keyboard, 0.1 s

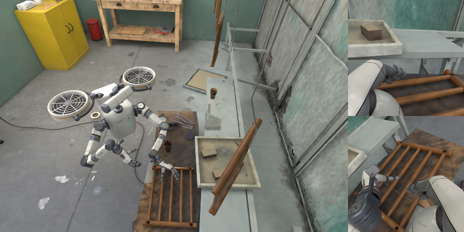R -262 1214 776, 67 60 44, 33 29 -90, 96, tips 15 -12 123, 21 106 124, 4 106 125, -13 107 122, -28 104 102. L -33 1346 670, 14 69 -71, -98 22 1, 96, tips 15 12 123, 21 -106 124, 4 -106 125, -13 -107 122, -28 -104 102. Camera 1768, 0 71 70, 100 0 0

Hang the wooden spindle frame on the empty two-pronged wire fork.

R> f3 L> f3
